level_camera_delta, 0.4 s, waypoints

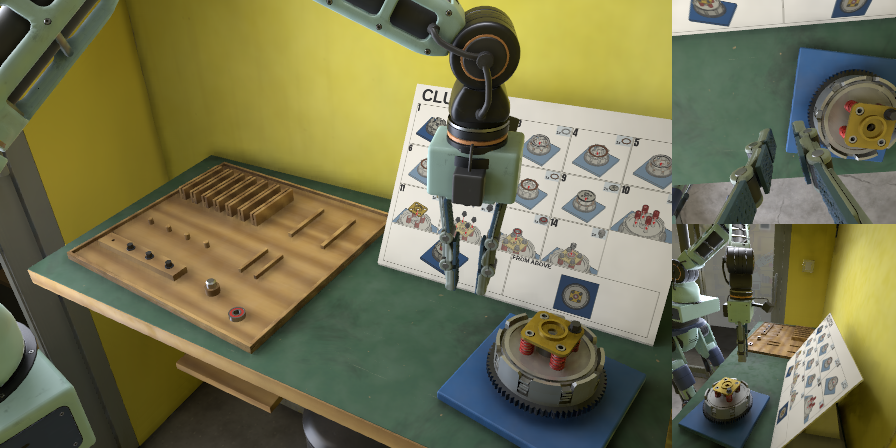R 137 462 585, 1 100 0, 94 -1 -34, 23. Base. Camera 610, -3 54 84, 100 6 0

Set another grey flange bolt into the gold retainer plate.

R421507541500450501500 B500500500
